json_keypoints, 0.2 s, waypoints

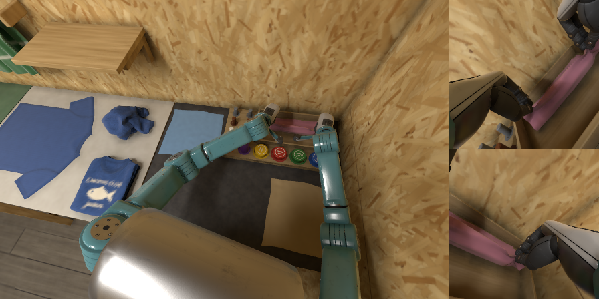R 760 -136 66, 35 0 -94, 94 -2 35, 0, tips 14 37 124, 21 46 124, 3 44 124. L 728 50 70, 35 -1 -94, -94 2 -35, 0, tips 15 -36 123, 21 -45 124, 7 -44 124. Base. Camera 186 -28 781, 41 25 -88, 42 -90 -6
{"right": {"points": [717.9, -135.9, 179.0, 750.3, -136.2, 63.0, 769.0, -136.7, 70.0], "thumb": [14.3, 36.7, 123.8], "index": [21.1, 45.7, 124.1], "middle": [3.0, 44.3, 124.1]}, "left": {"points": [686.1, 51.5, 182.5, 718.4, 50.7, 66.5, 737.2, 50.2, 73.5], "thumb": [14.7, -36.3, 123.2], "index": [20.9, -45.4, 123.9], "middle": [6.9, -44.2, 123.8]}, "base": [0.0, 0.0, 0.000]}

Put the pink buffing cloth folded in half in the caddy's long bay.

{"right": {"points": [709.3, -138.3, 168.5, 737.4, -139.0, 51.4, 756.4, -139.9, 57.6], "thumb": [18.4, 63.5, 111.9], "index": [18.4, 29.8, 115.8], "middle": [4.5, 38.2, 120.3]}, "left": {"points": [678.9, 49.2, 172.7, 706.6, 48.5, 55.5, 725.6, 47.7, 61.7], "thumb": [18.4, -59.2, 113.6], "index": [18.5, -29.3, 115.1], "middle": [5.4, -38.6, 120.4]}, "base": [0.0, -0.1, 0.000]}
